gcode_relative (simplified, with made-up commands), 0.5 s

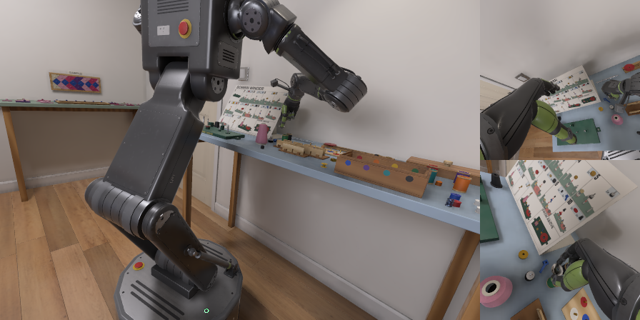R 441 -196 888, -5 11 -99, 92 40 0, 13, tips 15 26 125, 15 65 126, 6 44 68, -10 41 60, -21 40 54. L 357 -57 1259, 0 0 -100, -100 0 0, 96, tips 15 12 123, 21 -106 124, 4 -106 125, -13 -107 122, -28 -104 102. Base. Camera -575 -528 1005, 85 45 -28, 49 -87 9

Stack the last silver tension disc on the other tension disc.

T1 G91 G1 X-29.4 Y136.4 Z6.8 A0.0 B-0.2 C20.4 S0.0
T2 G91 G1 X0.3 Y0.2 Z-0.1
